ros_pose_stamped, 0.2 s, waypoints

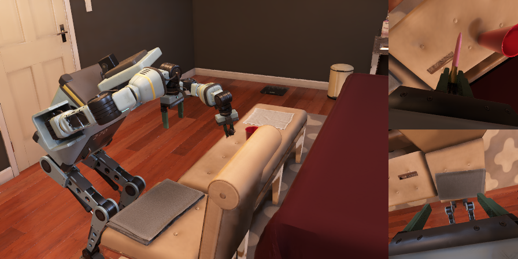R 518 -11 931, 0 0 -100, 0 -100 0, 110. L 587 425 692, 11 14 -98, 73 66 18, 20. Camera 1291 -1218 1546, -44 79 -42, 88 47 -4
right_pose: {position: {x: 0.5176, y: -0.0110, z: 0.9314}, orientation: {x: -1.000, y: 0.000, z: 0.000, w: 0.000}}
right_gripper: {position: 0.1100}
left_pose: {position: {x: 0.5872, y: 0.4253, z: 0.6920}, orientation: {x: 0.402, y: 0.911, z: 0.086, w: 0.025}}
left_gripper: {position: 0.0204}

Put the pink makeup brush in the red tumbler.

right_pose: {position: {x: 0.5178, y: -0.0111, z: 0.9313}, orientation: {x: -1.000, y: 0.000, z: 0.000, w: 0.000}}
left_pose: {position: {x: 0.5944, y: 0.4524, z: 0.7209}, orientation: {x: 0.363, y: 0.925, z: 0.065, w: 0.087}}
left_gripper: {position: 0.0147}
